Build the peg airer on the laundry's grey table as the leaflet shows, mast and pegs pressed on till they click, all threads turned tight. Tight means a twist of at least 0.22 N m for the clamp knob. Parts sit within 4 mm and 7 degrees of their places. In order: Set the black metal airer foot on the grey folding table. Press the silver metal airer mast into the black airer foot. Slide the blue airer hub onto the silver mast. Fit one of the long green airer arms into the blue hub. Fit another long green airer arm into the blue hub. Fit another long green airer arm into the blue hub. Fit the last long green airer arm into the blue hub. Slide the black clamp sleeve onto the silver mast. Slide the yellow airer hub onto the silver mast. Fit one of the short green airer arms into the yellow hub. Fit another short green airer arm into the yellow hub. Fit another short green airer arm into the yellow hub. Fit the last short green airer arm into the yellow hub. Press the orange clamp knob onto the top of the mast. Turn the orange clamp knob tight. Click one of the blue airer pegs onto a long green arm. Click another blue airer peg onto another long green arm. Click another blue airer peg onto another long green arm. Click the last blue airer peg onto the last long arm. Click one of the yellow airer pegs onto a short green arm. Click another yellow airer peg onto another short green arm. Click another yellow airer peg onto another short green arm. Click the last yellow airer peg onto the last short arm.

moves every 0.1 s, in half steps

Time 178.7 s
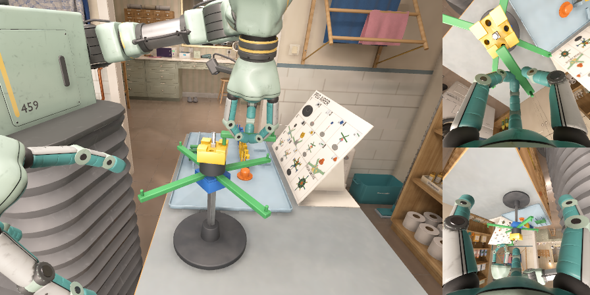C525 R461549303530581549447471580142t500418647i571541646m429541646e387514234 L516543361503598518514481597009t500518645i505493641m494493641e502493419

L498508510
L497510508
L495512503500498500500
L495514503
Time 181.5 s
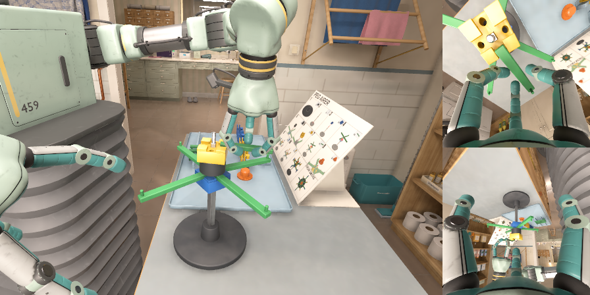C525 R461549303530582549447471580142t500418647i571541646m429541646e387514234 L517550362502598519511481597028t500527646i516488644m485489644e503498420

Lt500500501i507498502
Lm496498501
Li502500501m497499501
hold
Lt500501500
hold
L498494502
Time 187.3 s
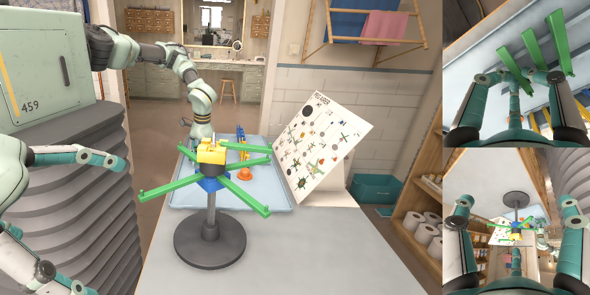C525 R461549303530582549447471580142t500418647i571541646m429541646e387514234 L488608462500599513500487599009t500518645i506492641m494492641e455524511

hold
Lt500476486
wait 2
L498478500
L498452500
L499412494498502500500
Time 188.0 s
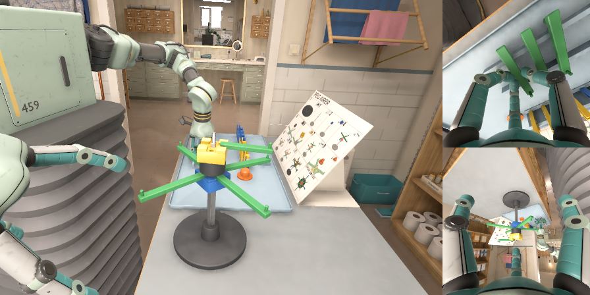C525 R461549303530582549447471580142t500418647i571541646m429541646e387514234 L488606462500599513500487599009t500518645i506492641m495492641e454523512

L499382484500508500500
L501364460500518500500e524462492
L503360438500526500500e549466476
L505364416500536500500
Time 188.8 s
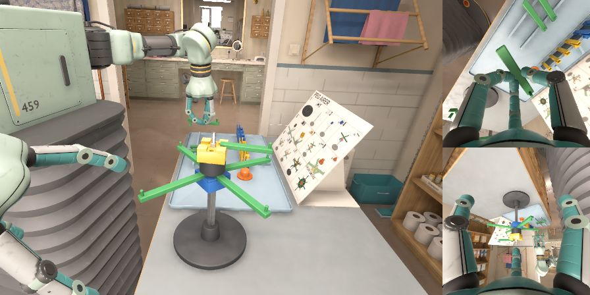C525 R461549303530582549447471580142t500418647i571541646m429541646e387514234 L490563438506599512535487593009t500518645i506492641m495492641e474511499

L507404369502558498500
L507412365502560498500
L508418363500560498500
L508424359500562498500
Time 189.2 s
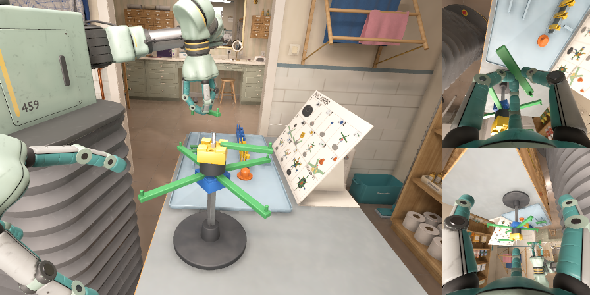C525 R461549303530582549447471580142t500418647i571541646m429541646e387514234 L491547414511599511565485575009t500518645i506492641m495492641e491500477

L509430357500562498500
L509436355500564498500
L507444353500566498500
L508454351500566498500
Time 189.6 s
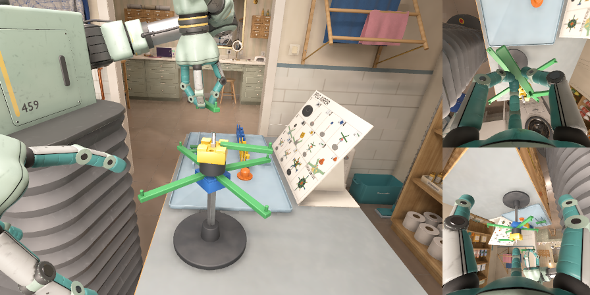C525 R461549303530582549447471580142t500418647i571541646m429541646e387514234 L493536388515599507588484544009t500518645i506492641m495492641e499488452

L510464348500568498500
L510482348500568498500
L511500354500566498500
L509530380500554498500
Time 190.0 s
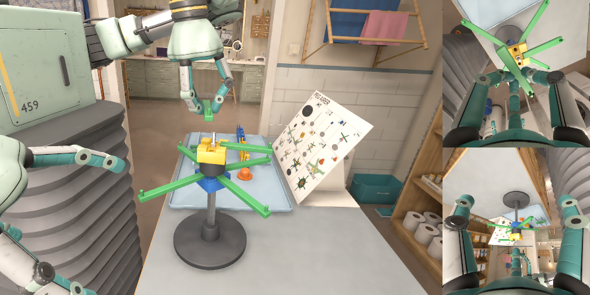C525 R461549303530582549447471580142t500418647i571541646m429541646e387514234 L495532361517599501598483505009t500518645i506492641m495492641e499483429

L506552410498542498500
L503560448498526498500
L502552478
L499532496
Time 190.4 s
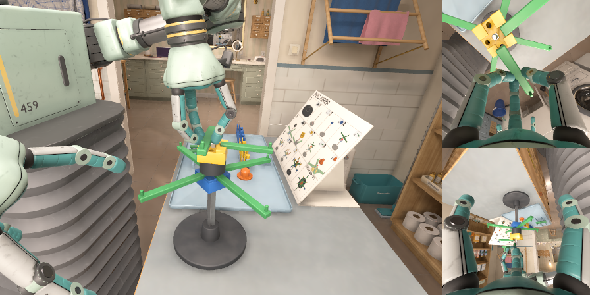C525 R461549303530582549447471580142t500418647i571541646m429541646e387514234 L496541348518598498597482486009t500518645i506492641m495492641e500488418

hold
L497502504498500500500
hold
hold
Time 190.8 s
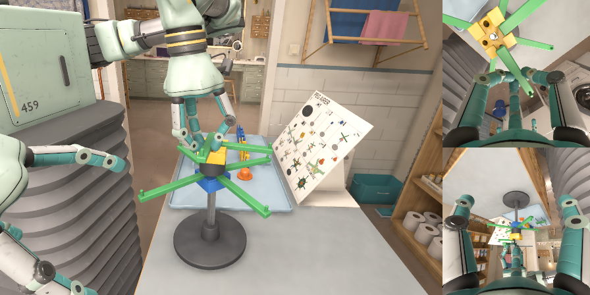C525 R461549303530582549447471580142t500418647i571541646m429541646e387514234 L495543348518598498597482486009t500518645i506492641m495492641e501490418

hold
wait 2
L499498506
hold
hold
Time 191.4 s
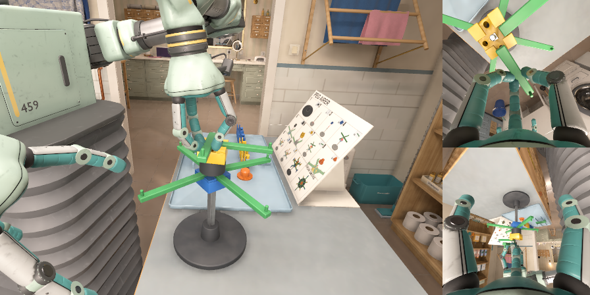C525 R461549303530581549447471580142t500418647i571541646m429541646e387514234 L496543349518598497597482486009t500518645i506492641m495492641e501490419

hold
L497502504498494498500
L499506504499490496500
L499508504
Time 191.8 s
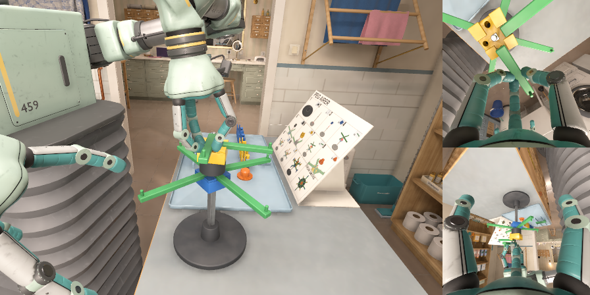C525 R461549303530582549447471580142t500418647i571541646m429541646e387514234 L496544349519598498598481490009t500518645i506492641m495492641e501490419

L499510504
L497512504
L497514506
L497510506
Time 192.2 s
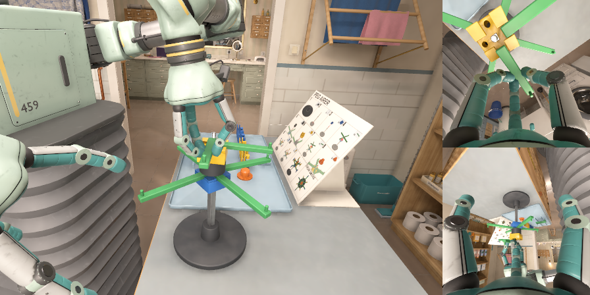C525 R461549303530581549447471580142t500418647i571541646m429541646e387514234 L496546349520598498598480490009t500518645i506492641m495492641e501492419

hold
hold
hold
L500506502
L500514502
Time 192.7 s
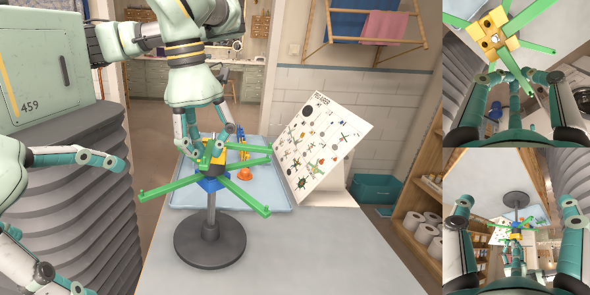C525 R461549303530581549447471580142t500418647i571541646m429541646e387514234 L496547349520598498598480490009t500518645i506492641m494492641e501492419

L500516502
L497512504t500476487i482514486m518514486
Lt500482491i489510491m511510491
Lt500495498i502502501m497502501
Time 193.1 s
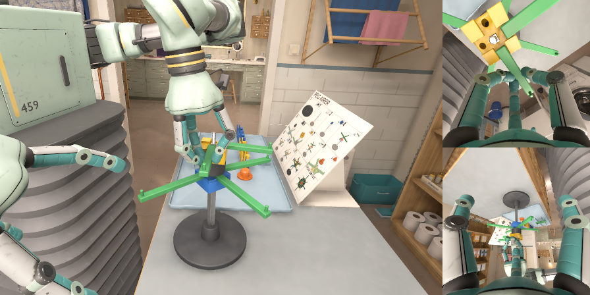C525 R461549303530582549447471580142t500418647i571541646m429541646e387514234 L496550349520598498598480490009t500518645i506492641m494492641e502494419

Lt500505501i513496505m487496505
Lt500506501i515495505m485495505
Lt500505501i516495505m484496505
Li510498503m491498502
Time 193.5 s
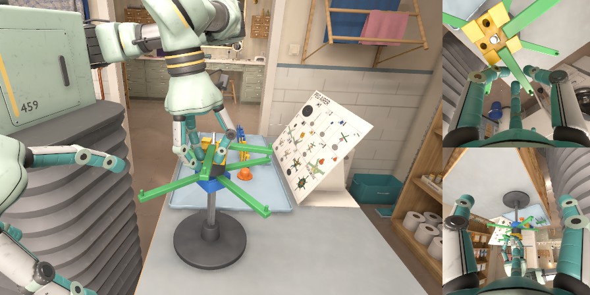C525 R461549303530581549447471580142t500418647i571541646m429541646e387514234 L496550349520598498598480490026t500523646i516489645m483489646e502494419

Li503500501m498500501
L498498500t500504500i503499500m498499500
L498498498
L497498493
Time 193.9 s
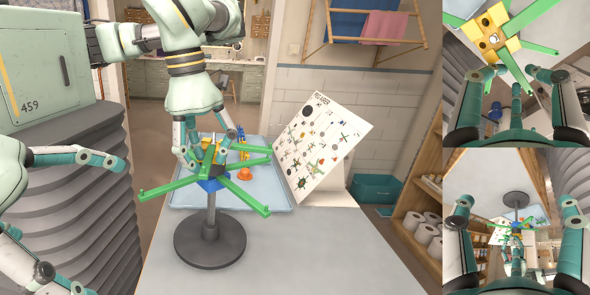C525 R461549303530581549447471580142t500418647i571541646m429541646e387514234 L496550349520598498598480490037t500527647i523487647m477487647e502494418

Lt500501500
hold
hold
hold
L495474503
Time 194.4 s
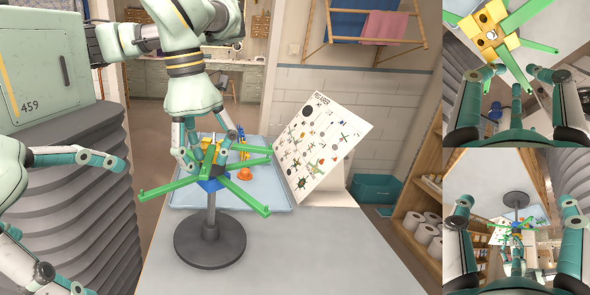C525 R461549303530581549447471580142t500418647i571541646m429541646e387514234 L496550348520598498598480490039t500528647i524486647m476487647e502494417

L491450507t500497500i497502500m503501500
L488422522500504500500t500495498i493504497m508504497
L484410548500512500500t500497500i497502500m502501500
L485418589500526500500t500494498i493504497m508505497
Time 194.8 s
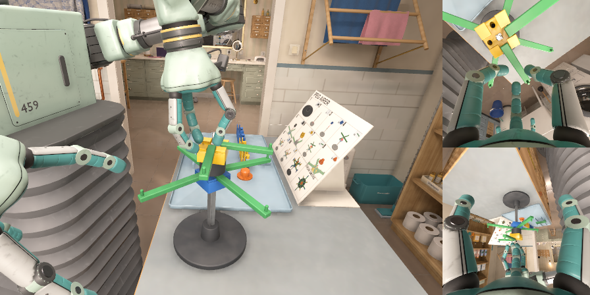C525 R461549303530581550447471580142t500418647i571541646m429541646e387514234 L494539351520598497597480488030t500524646i520489645m481489646e500487421

L484440625502536502500t500501501i502499501m498499501
L486470652502544502500t500501501i502499501
L486494662502548502500
L486512664504550503500
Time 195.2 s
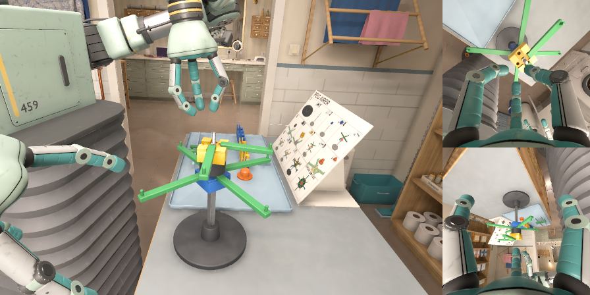C525 R461549303530581549447471580142t500418647i571541646m429541646e387514234 L492532371518598494593481468031t500524646i520488646m480489646e498483446

L486526662504550503500
L486536660504548503500
L487544658504548503500
L489548658504548501500
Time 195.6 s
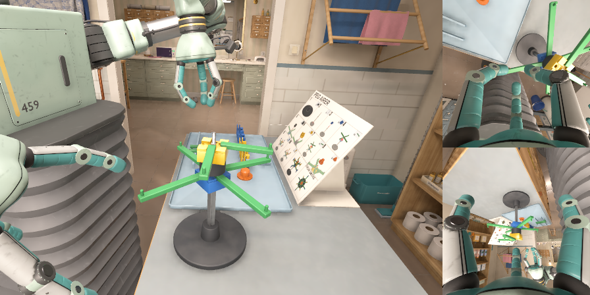C525 R461549303530581549447471580142t500418647i571541646m429541646e387514234 L491537399515598490579482442032t500524647i521488647m479488647e488490477

L489554656504548501500
L489560654504548503500
L488564650504546503500
L490568649504546503500
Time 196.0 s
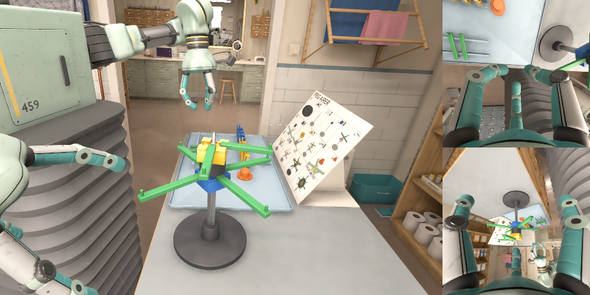C525 R461549303530581549447471580142t500418647i571541646m429541646e387514234 L490547426510599488560484421032t500524647i521488647m479488647e467501503

L491572647502546500500
L491578643502544500500
L490584640504544501500
L490590636504542501500
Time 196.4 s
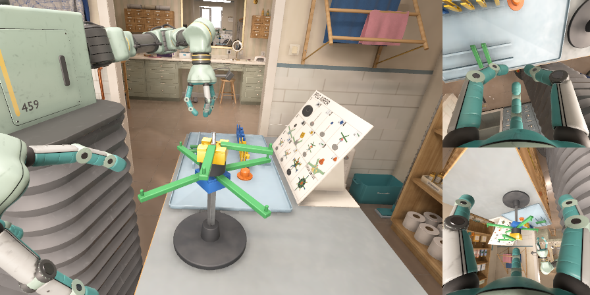C525 R461549303530582549447471580142t500418647i571541646m429541646e387514234 L489560451506599486537485408032t500524647i521488647m479488647e443511517

L491596632504542501500
L493602625504538501500e420520515
L492610614504536499500
L494612592502530498500
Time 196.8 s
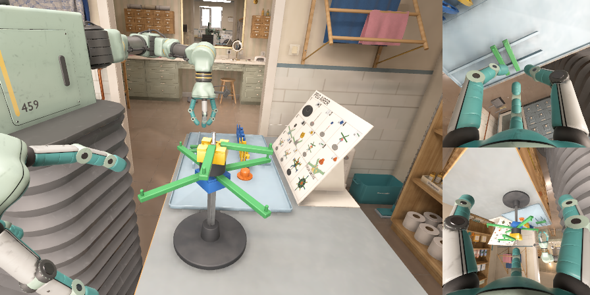C525 R461549303530582549447471580142t500418647i571541646m429541646e387514234 L488580476501599487511487402032t500524647i521488647m479488647e427515521

L494606568502522500500
L495586540502514500500
L497564520
L497536506
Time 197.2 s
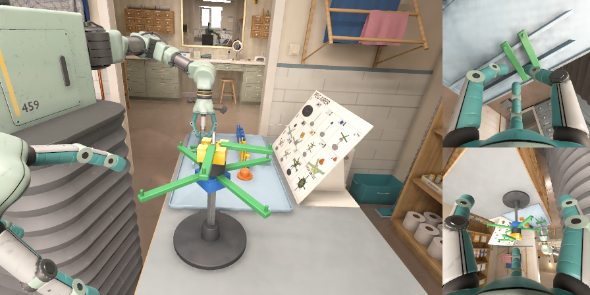C525 R461549303530582549447471580142t500418647i571541646m429541646e388514234 L487597485500599488501488401032t500524647i521488647m479488647e427516521

L498514502
hold
hold
hold
hold
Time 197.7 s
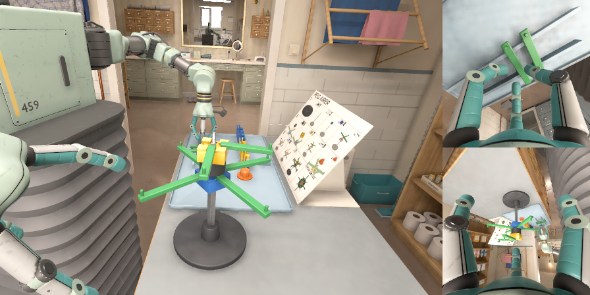C525 R461549303530582549447471580142t500418647i571541646m429541646e387514234 L487599486500599488501488401032t500524647i521488647m479488647e428516521

L498498498
L499496496
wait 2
L498498498
hold
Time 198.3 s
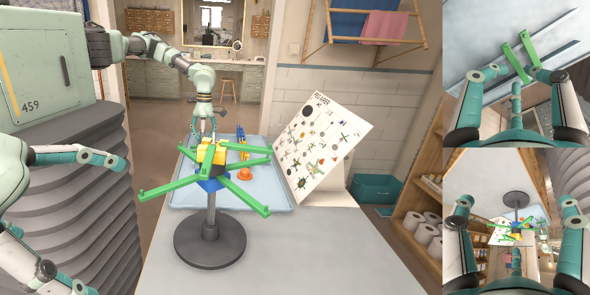C525 R461549303530582549447471580142t500418647i571541646m429541646e387514234 L487599485500599488501488401032t500524647i521488647m479488647e428516521

hold
L498506498
L498516498
L498526498
